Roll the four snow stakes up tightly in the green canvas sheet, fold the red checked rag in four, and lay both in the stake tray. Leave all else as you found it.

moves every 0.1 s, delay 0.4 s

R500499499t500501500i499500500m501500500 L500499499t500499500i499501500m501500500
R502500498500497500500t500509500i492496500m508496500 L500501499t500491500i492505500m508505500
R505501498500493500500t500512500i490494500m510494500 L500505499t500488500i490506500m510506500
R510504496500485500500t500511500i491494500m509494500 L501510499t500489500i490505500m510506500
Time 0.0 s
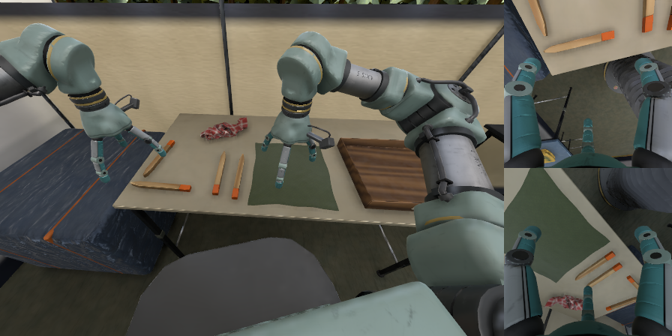C546 R525580335500600500402500480142t500418647i571541647m429541647e592539328 L417578338500600500598500520142t500582647i571459647m429459647e379530280 E488546

R516508494500476500500t500507499i491495499m509495499 L501515499t500492500i491505500m509505500
R521511493500469500500t500506500i491495500m509495500 L501515499t500494500i490505500m510506500
R525513492500464500500t500505500i491495500m509495500 L500511499t500495500i491506500m510505500
R527513491500461500500t500506500i490494500m510494500 Lt500495500i491506500m509505500
R527513491500460500500t500507500i490494500m510494500 Lt500493500i490506500m510506500
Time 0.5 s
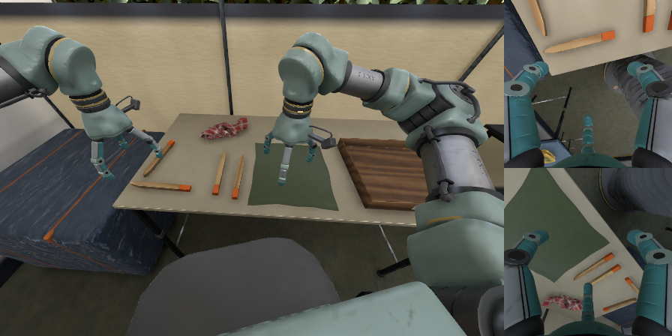C546 R527581335500600500404500472121t500431647i560534647m440534647e594540327 L417580338500600500598500520122t500569647i560466647m440466647e379532280 E488546

R527513491500460500500t500508500i490494500m510494500 Lt500492500i490505500m510506500
R526513491500461500500t500508500i490494500m510494500 Lt500492500i490506500m510506500
R525513492500461500500t500508500i490494500m510494500 Lt500492500i490506500m510506500
R525513492500461500500t500508500i490494500m510494500 Lt500492500i496503500m504503500
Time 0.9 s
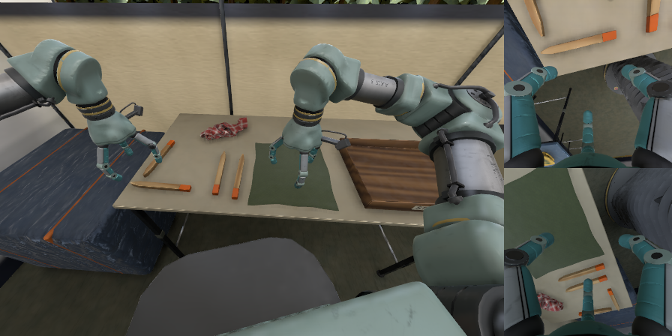C546 R533585333500600500420500440098t500439647i548528647m452528647e602540322 L417583338500600500598500520099t500562647i548473647m452472647e378534280 E488546

R526513491500460500500t500509500i491495500m509495500 Lt500491500i495503500m505503500
R527514491500460500500t500512500i495497500m505497500 Lt500489500
R527514491500460500500t500512500i496498500m504498500 L501499498t500496499i493503498m507504498
R526514491500460500500i499499500m501499500 Lt500486496i480511493m520511493
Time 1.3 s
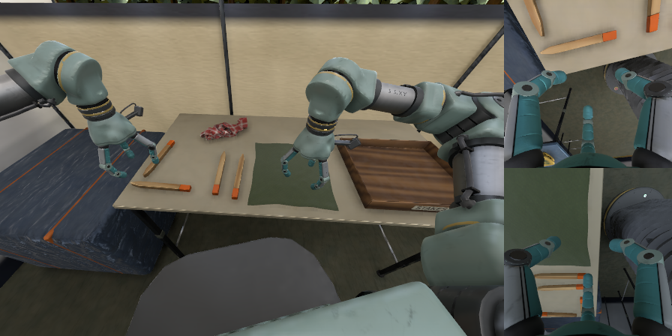C546 R540589331500600500446500416076t500448647i537521647m463521647e608541318 L417584338500600500598500520076t500552647i537479647m463478647e378534280 E488546

R522512492500465500500t500508498i487493496m513493496 Lt500497499i497501499m503501499
R518509493500472500500t500504500i499500500m501500500 L500499499t500488498i491506497m509505497
R512505496500481500500t500508498i491495497m509495497 Lt500502502i510494503m490494503
Rt500500501i505503501m495503501
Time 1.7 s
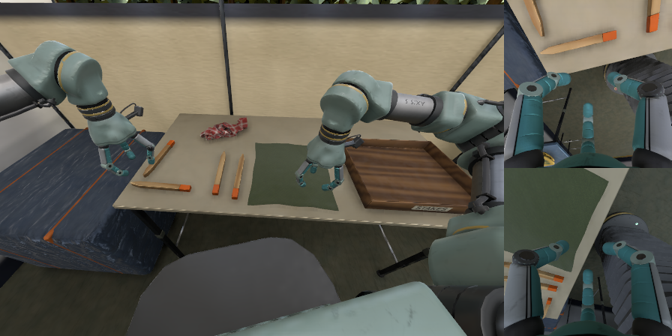C546 R549594329500600500489500401053t500463647i529517647m471517647e617542311 L417584338500600500598500520057t500541646i530483646m470483646e378534280 E488546

hold
Li504498501m496498501
R500499498 Lt500501500
hold
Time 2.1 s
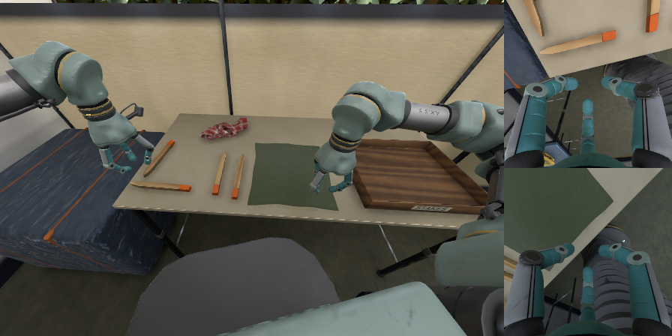C546 R554597327500600500518500402037t500471645i521513645m479513645e621543307 L417584338500600500598500520046t500533646i526485645m474485645e378534280 E488546

hold
hold
hold
R500498498 L500498498
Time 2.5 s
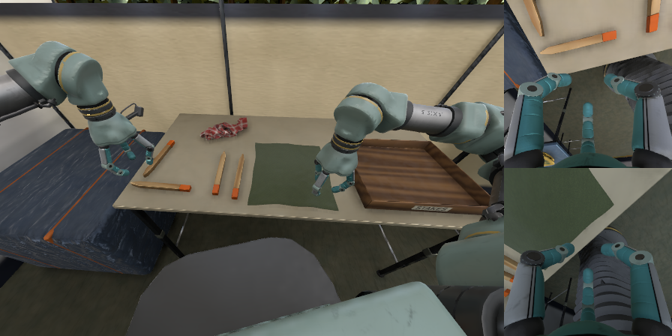C546 R555597327500600500520500402047t500468647i527516646m473516646e622543307 L417584338500600500598500520057t500537647i532482646m469482646e378534280 E488546

hold
hold
L500498498
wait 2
B501499499
B508496490
B519490475
B532484458
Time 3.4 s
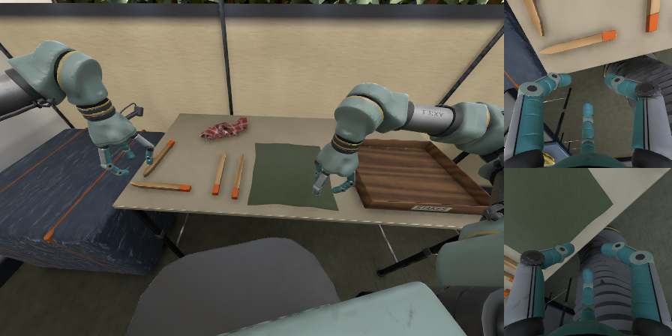C546 R555597326500600500520500402047t500468647i527516646m473516646e622543306 L417583338500600500598500520057t500537647i532482647m468482647e378534280 E488546

B541478447
B546475440
B547474439
B543476444
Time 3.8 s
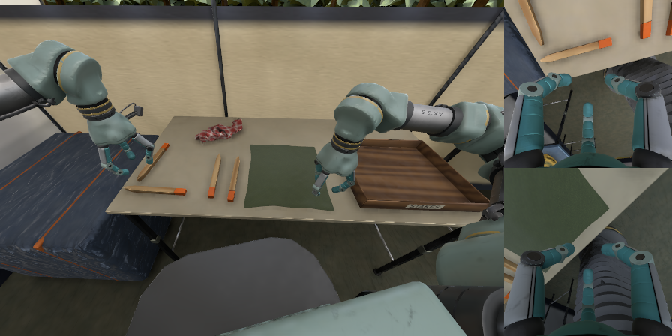C546 R555596328500600500520500402047t500468647i527516646m473516646e621543309 L417583339501600501598499520057t500537647i532482647m468482647e378534279 E488546

R500496494 B534481455
B522488470
hold
hold
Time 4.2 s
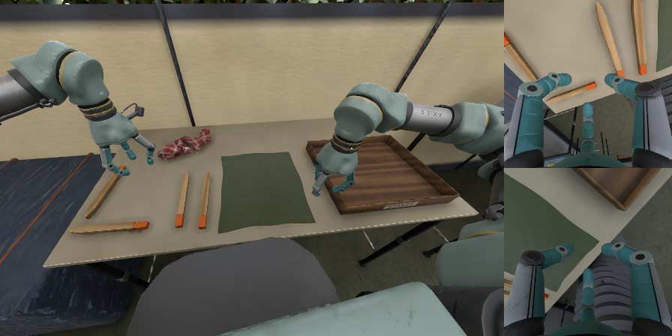C547 R555597326500600499520499402047t500468647i527516646m473516646e619543305 L417584338500600499598500520057t500537647i532482647m468482647e377534274 E488546

hold
hold
hold
hold
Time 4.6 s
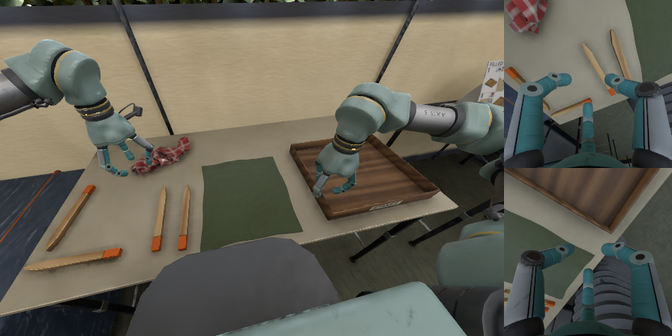C547 R554597325500600500520500402047t500468647i527516646m473516646e621543305 L417583337500600500598500520057t500537647i532482647m468482647e377533278 E488546

hold
hold
hold
hold
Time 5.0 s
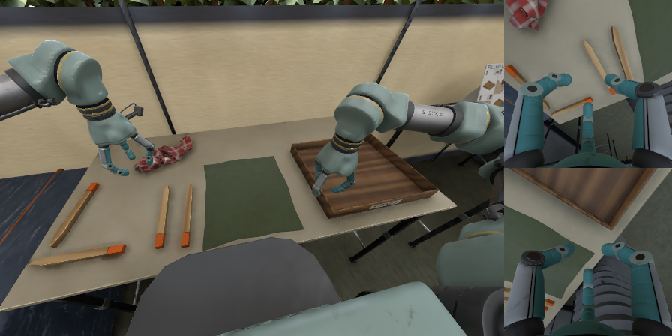C546 R555597327500600500520500402047t500468647i527516646m473516646e621543306 L417583338500600500598500520057t500537647i532482647m468482647e378534280 E488546

hold
hold
E503501
E517506
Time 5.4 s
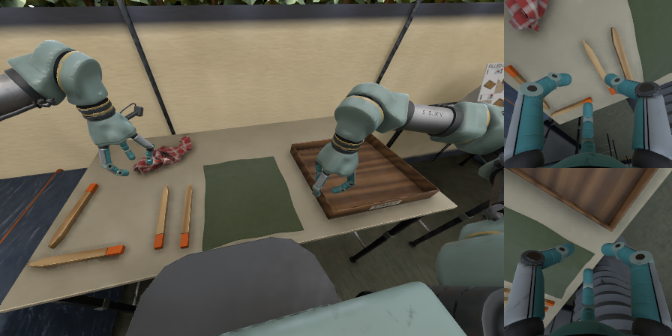C546 R555597326500600500520500402047t500468647i527516646m473516646e622543307 L417583338500600500598500520057t500537647i532482647m468482647e378534280 E488546

E537513
E550517
E544515
hold
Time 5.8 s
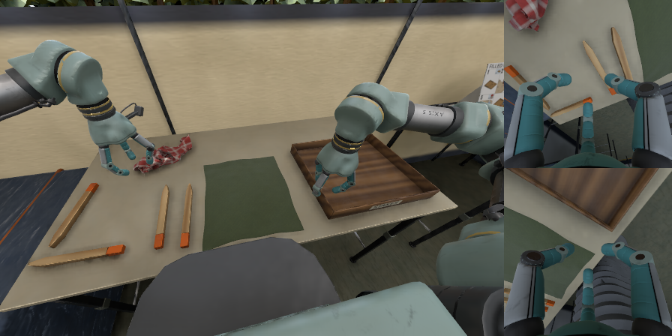C547 R555597326500600500520500402047t500468647i527516646m473516646e622543306 L418583338500600500598500520057t500537647i532482647m468482647e378534281 E489546

hold
hold
hold
hold
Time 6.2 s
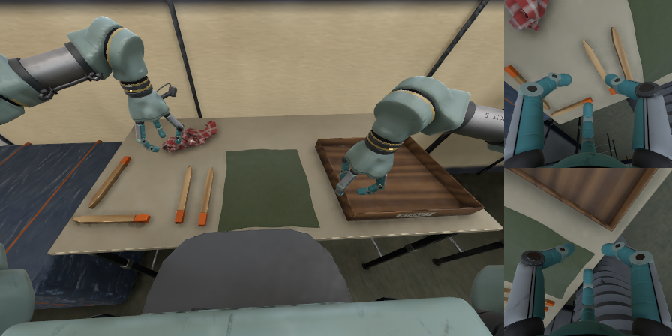C550 R570595317500600500503500400047t500468647i527516646m473516646e633542285 L437582352500600500600500503057t500537647i532482647m468482647e389533302 E498549

hold
L500504495
L501512491
L502528481500499500500
L503542473500498500500
L503554466500497500500
L504558464
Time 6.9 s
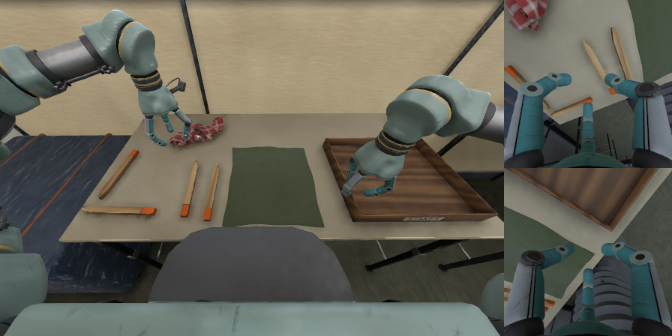C550 R573595315500600500500500400047t500468647i527516646m473516646e634542282 L441582353500600500600500500057t500537647i532482647m468482647e390533305 E500550

L504558466500498500500
L504553471500498499500
L502541479
L502528486
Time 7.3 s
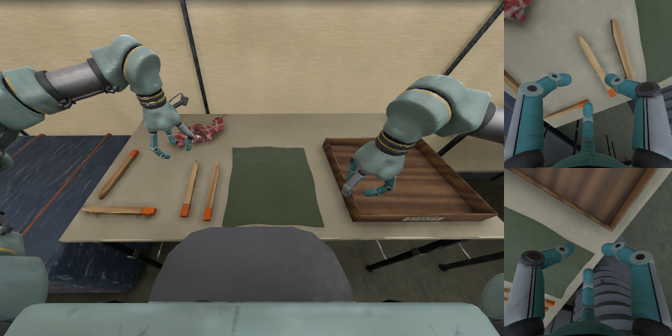C550 R573595315500600500500500400047t500468647i527516646m473516646e634542282 L441592348500600500600500501057t500537647i532482647m468482647e387539303 E500550

L501515492
hold
hold
hold
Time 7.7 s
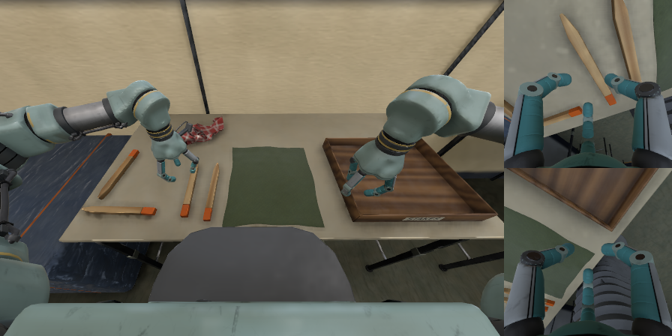C550 R573595315500600500500500400047t500468647i527516646m473516646e634542282 L442610338500600500600500504057t500537647i532482647m468482647e383551300 E500550

hold
L499503499
L500508499
L500516499
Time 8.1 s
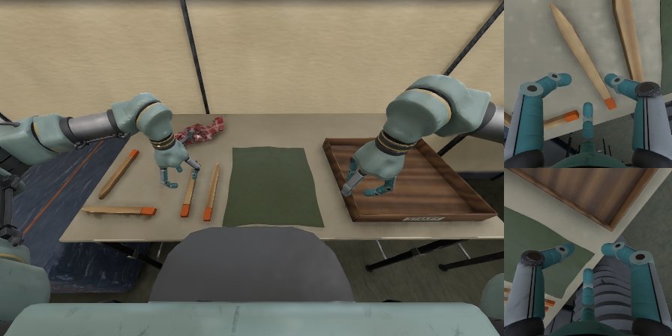C550 R573595315500600500500500400047t500468647i527516646m473516646e634542282 L443613337500600500600500504057t500537647i532482647m468482647e383552300 E500550

L501522499
L501526499
L501526499
L501520499
L501514499
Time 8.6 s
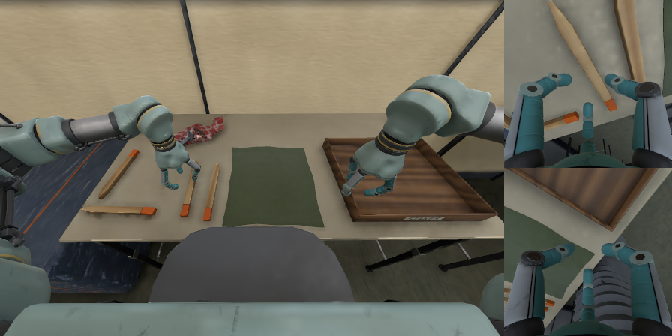C550 R573595315500600500500500400047t500468647i527516646m473516646e634542282 L443615337500600500600500504057t500537647i532482647m468482647e383553300 E500550

L500507499
hold
hold
hold
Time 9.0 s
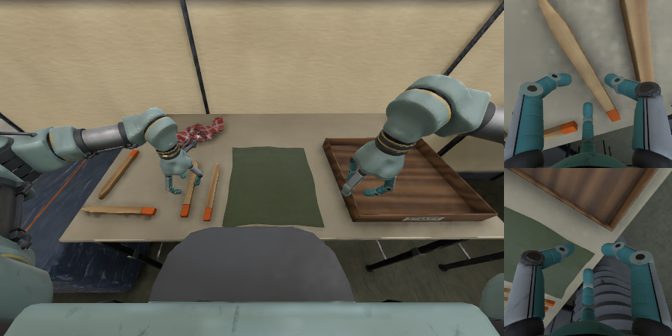C550 R573595315500600500500500400047t500468647i527516646m473516646e634542282 L443623337500600500600500504057t500537647i532482647m468482647e383558300 E500550

L500499499
hold
hold
L500501499
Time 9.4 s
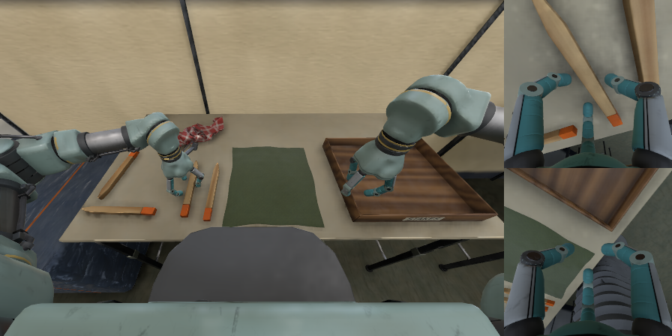C550 R573595315500600500500500400047t500468647i527516646m473516646e634542282 L443625337500600500600500504057t500537647i532482647m468482647e383559300 E500550

L500503499
L500504499
L500505499
L500505499
L500506499
L500506499
L500499499
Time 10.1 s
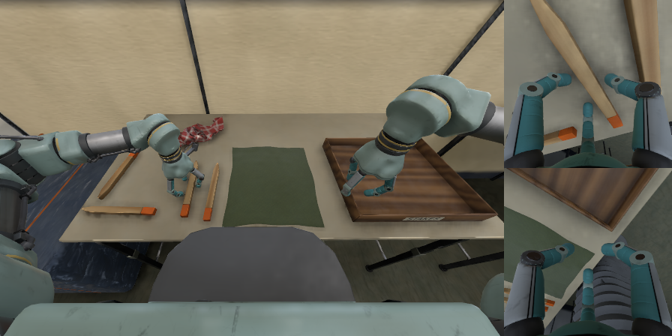C550 R573595315500600500500500400047t500468647i527516646m473516646e634542282 L443626337500600500600500504057t500537647i532482647m468482647e383559300 E500550

hold
hold
hold
hold
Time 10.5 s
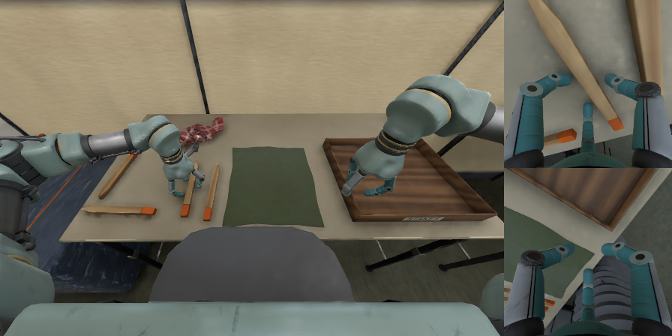C550 R573595315500600500500500400047t500468647i527516646m473516646e634542282 L443627337500600500600500504058t500537647i532482646m468482646e383560301 E500550

hold
L500497499
L500495499t500496500i497502500m503502500
Lt500488500i490506500m510506500
Lt500488500i490506500m510506500
Lt500489500i490506500m510506500
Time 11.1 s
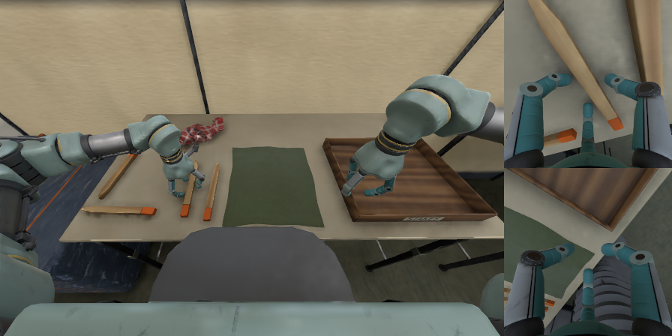C550 R573595315500600500500500400047t500468647i527516646m473516646e634542282 L443627337500600500600500504058t500537647i532481646m468482647e383560300 E500550

Lt500497499i496502499m504502499
L499498499t500494498i493504497m507504497
hold
Lt500493498
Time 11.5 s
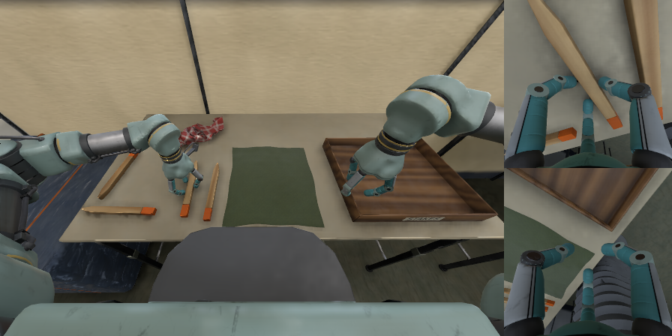C550 R573595315500600500500500400047t500468647i527516646m473516646e634542282 L443626337500600500600500504034t500525647i522487647m478487647e383559300 E500550

Li498504499m502504499
hold
hold
hold
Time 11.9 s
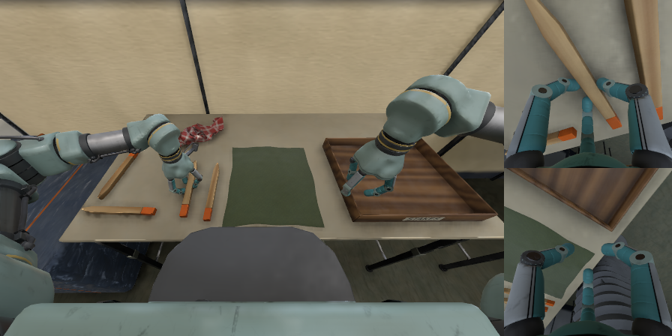C550 R573595315500600500500500400047t500468647i527516646m473516646e634542282 L443626337500600500600500504028t500523646i518488645m482488645e383559300 E500550

hold
Li500505499m501505499
hold
Lt500495498i497503499m503503499
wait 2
L500494499
L501488499
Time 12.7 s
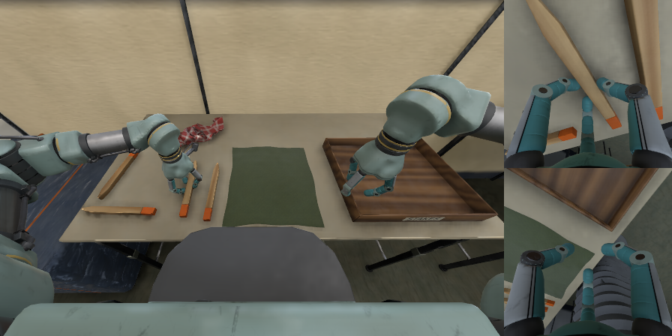C550 R573595315500600500500500400047t500468647i527516646m473516646e634542282 L443626337500600500600500504028t500524647i518489645m482489645e383559300 E500550

L503479499500498500500
L508474499500495500500
L520475500500488500500
L532479501500481501500
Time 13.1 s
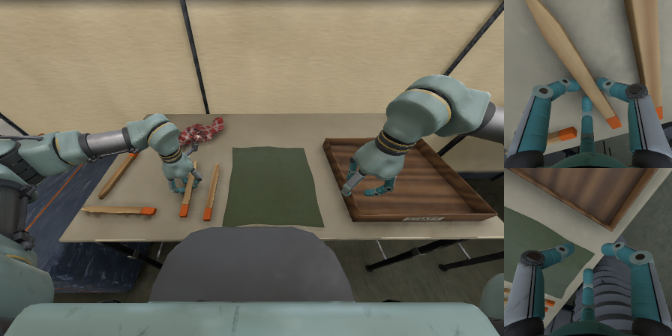C550 R573595315500600500500500400047t500468647i527516646m473516646e634542282 L443626337500600500600500504027t500524647i517488645m483488645e383559300 E500550

L543486501500474501500
L549491502500469501500
L554495501500466500500t500494498i498504499m501504499
L557496501500465500500
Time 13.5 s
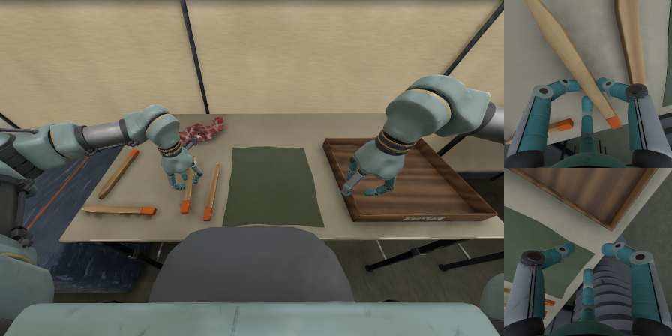C550 R573595315500600500500500400047t500468647i527516646m473516646e634542282 L448618337500600500599500513027t500524647i517488645m483488645e386556303 E500550

L559496501500464500500
L559496501500464500500
L558496501501464500500
L556497501501465499500
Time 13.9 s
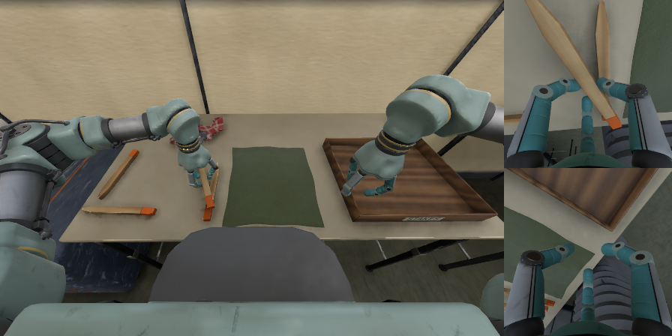C550 R573595315500600500500500400047t500468647i527516646m473516646e634542282 L460617338499600500592501540027t500524647i517488645m483488645e394557310 E500550

L556496501501465499500
L556496502500464499500e556514516
L556496502500464500500e558513514
L555497501500465500500
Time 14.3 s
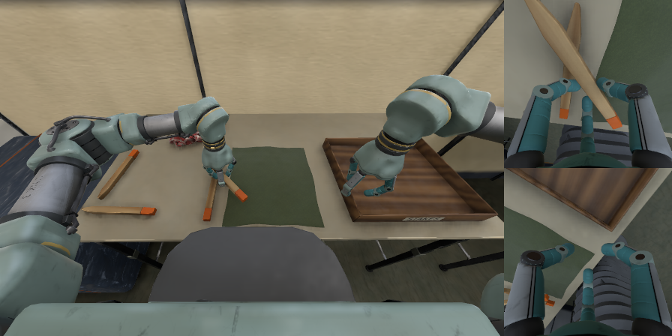C550 R573595315500600500500500400047t500468647i527516646m473516646e634542282 L478616338499600499571501570027t500524647i517489645m483489645e409560318 E500550

L556498501500466500500
L556500501500468500500i499505499m501504499e557502507
L554505501501473500500
L549511501501480500500
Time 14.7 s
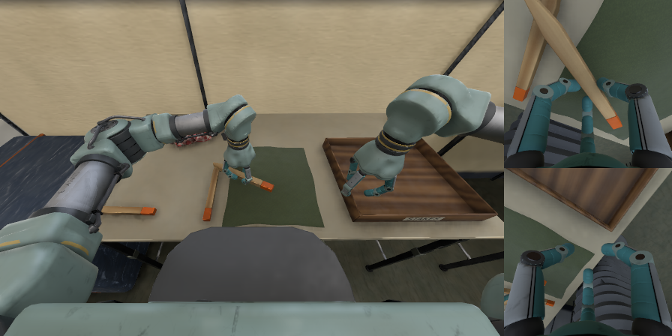C550 R573595315500600500500500400047t500468647i527516646m473516646e634542282 L496615340500600500538501593027t500524647i517489645m483489645e429564324 E500550

L539514500501488499500i497503499m503503499
L529515500e529504499
L517511500
hold
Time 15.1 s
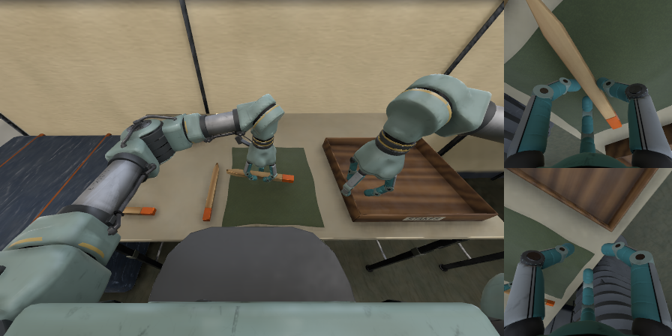C550 R573595315500600500500500400047t500468647i527516646m473516646e634542282 L511616340499600499511501599027t500524647i517489645m483489645e441565326 E500550

hold
hold
L500498499500500500500
hold
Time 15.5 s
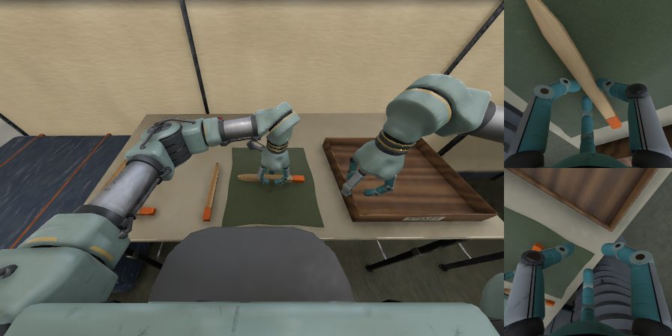C550 R572595315500600500500500400047t500468647i527516646m473516646e634542282 L520620340500600500503500600026t500524647i516489646m484489645e451567325 E500550

hold
L499502499
L498507499i499504498m501504498
L498511499
L498513499
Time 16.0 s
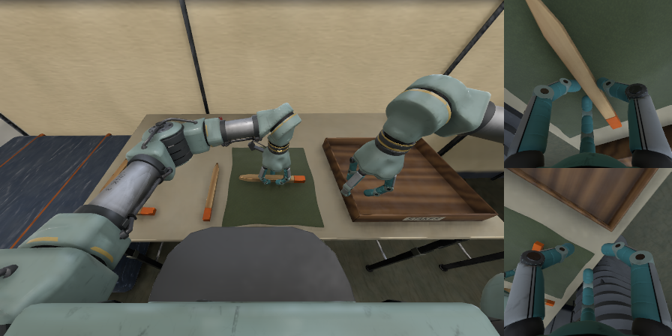C550 R572595315500600500500500400047t500468647i527516646m473516646e634542282 L521620340500600500503500600026t500524647i516489645m484489645e452567325 E500550

L499510498
L499507498t500496498i499503499m501503499
Lt500499500i500501500m500501500
L499501499t500501500i501500500m499500500
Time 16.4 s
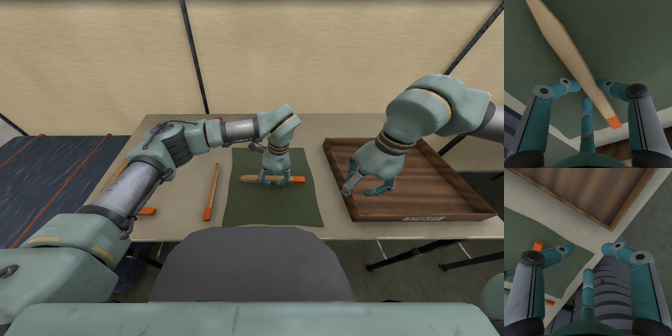C550 R572595315500600500500500400047t500468647i527516646m473516646e634542282 L520622340500600500503500600026t500524647i516489645m484489645e452568325 E500550

Lt500502500i502499500m498499500
Lt500503499i503498500m497498500
Lt500504499i504498500m496498500
Lt500510500i512494501m488494501
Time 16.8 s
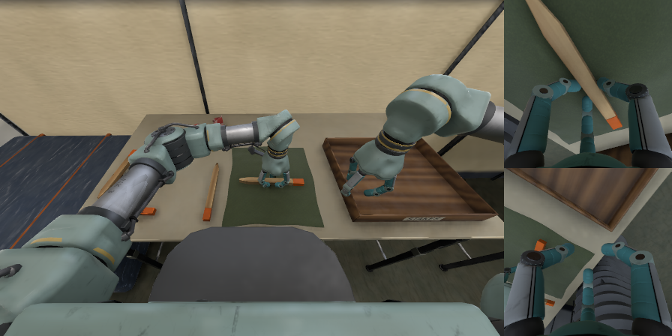C550 R572595315500600500500500400047t500468647i527516646m473516646e634542282 L520625340500600500503500600027t500525647i517489645m484489645e452570325 E500550

Li511495501m488495501
Li509496501m491496501
Li505498501m495498501
hold
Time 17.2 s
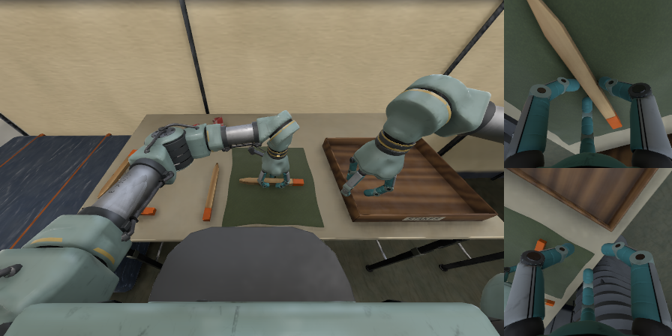C550 R572595315500600500500500400047t500468647i527516646m473516646e634542282 L520626340500600500503500600034t500528646i519487645m481487645e452570325 E500550

hold
hold
hold
hold
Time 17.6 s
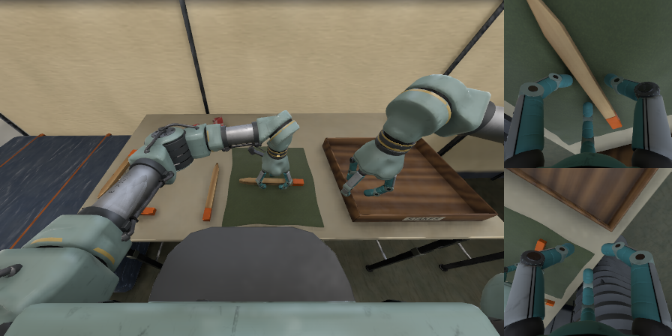C550 R572595315500600500500500400047t500468647i527516646m473516646e634542282 L520626340500600500503500600056t500537647i531482646m469482646e452570325 E500550

hold
L499494499
L499488499
L497479499
L494471498
L484467497500502500500
L474467496500505500500
L466474495500512500500
L463481495500519500500
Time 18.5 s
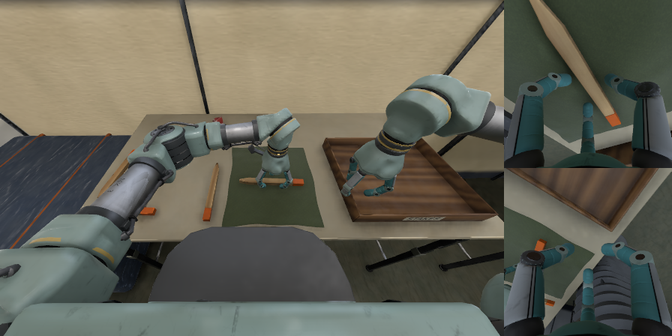C550 R572595315500600500500500400047t500468647i527516646m473516646e634542282 L520622340500600500503500600057t500537647i532482647m468482646e451567325 E500550

L462489495500527500500
L463493495500532500500
L463496494500534501500
L464497495500534500500
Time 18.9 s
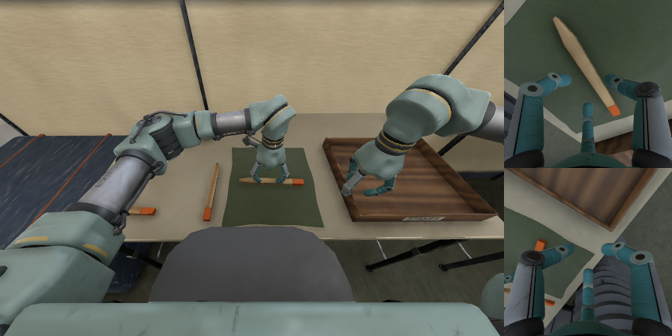C550 R572595315500600500500500400047t500468647i527516646m473516646e634542282 L515614340500600500507500600057t500537647i532482647m468482646e446562326 E500550

L464497495500535500500e468491495
L464497495499536500500e466493493
L464497495500535500500
L465497494500535500500
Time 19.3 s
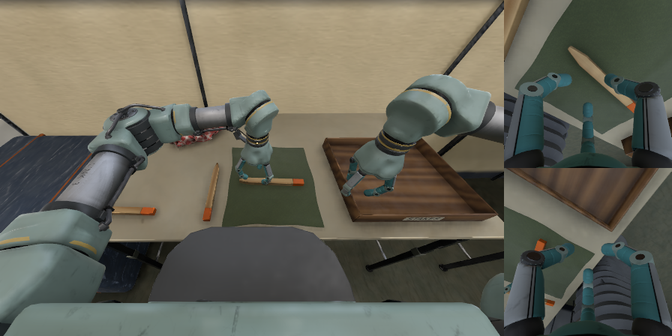C550 R572595315500600500500500400047t500468647i527516646m473516646e634542282 L504612339500600500536500593057t500537647i532482647m468482647e435558326 E500550

L465498494500535500500
L464498494500536500500
L465497495500535500500
L464497495500535500500
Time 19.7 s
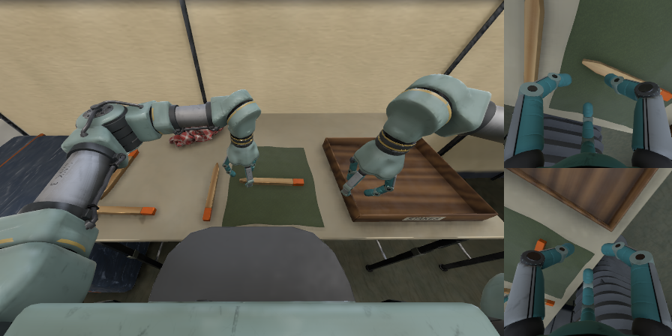C550 R573596315500600500500500400047t500468647i527516646m473516646e634542282 L492612337500600500570500572057t500537647i532482647m468482647e422555323 E500550

L464497495500535500500
L463498495500534500500
L463501494500530500500
L463504495500525500500
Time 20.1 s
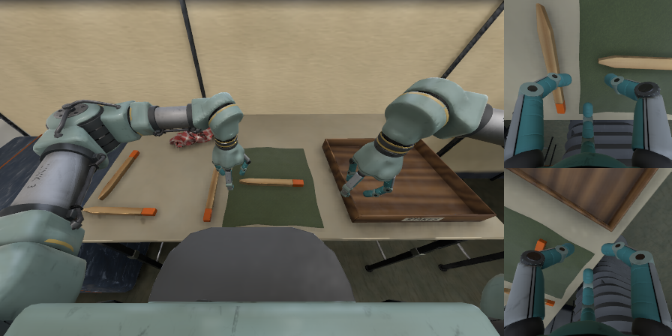C550 R573596315500600500500500400047t500468647i527516646m473516646e634542282 L483612336500600500589500546057t500537647i532482647m468482646e415553321 E500550

L466507495500517500500
L472507496
L481506497
hold
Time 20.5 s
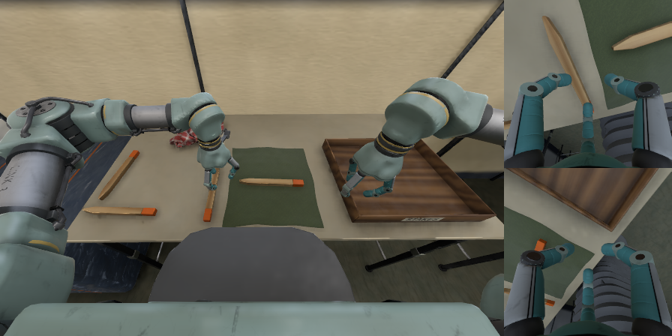C550 R573596315500600500500500400047t500468647i527516646m473516646e634542282 L473612335500600500599500513057t500537647i532482647m468482647e405549317 E500550

hold
hold
hold
L500507498
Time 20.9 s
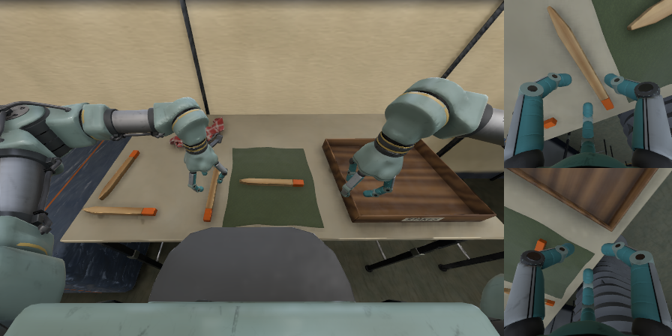C550 R573596315500600500500500400047t500468647i527516646m473516646e634542282 L464614334500600500600500498057t500537647i532482647m468482646e397549312 E500550

L500516498
L501526498
L501532499
L501529499
L500523499
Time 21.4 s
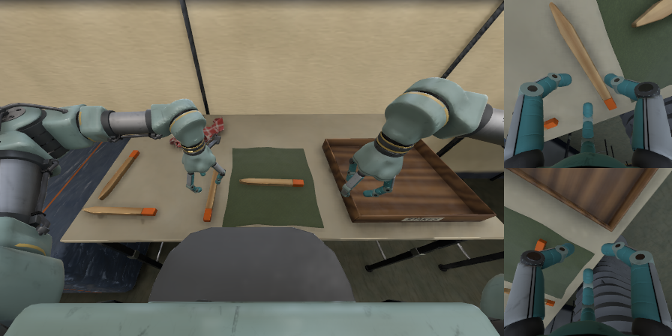C550 R573596315500600500500500400047t500468647i527516646m473516646e634542282 L463615334500600500600500498057t500537647i532482647m468482646e397550312 E500550

L500514499
hold
hold
Lt500495500i496502500m503502500
